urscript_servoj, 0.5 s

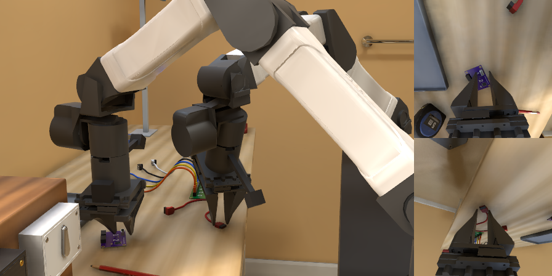R joints 53 58 54 76 112 112, 366 65 16, 23 -33 -91, 84 55 1, 23. L joints 12 46 77 55 87 113, 511 155 18, 2 -6 -100, -98 -19 0, 26. Camera 173 791 322, 28 -94 -21, -96 -29 0
servoj([0.9311, 1.0139, 0.9447, 1.3224, 1.9634, 1.9497]) # right
rq_move(178) # right
servoj([0.2061, 0.8049, 1.3455, 0.9645, 1.5191, 1.9647]) # left
rq_move(168) # left

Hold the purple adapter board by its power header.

servoj([0.8838, 0.9589, 1.0375, 1.2349, 1.8523, 1.9057]) # right
rq_move(215) # right
servoj([0.2061, 0.8069, 1.3526, 0.9550, 1.5186, 1.9647]) # left
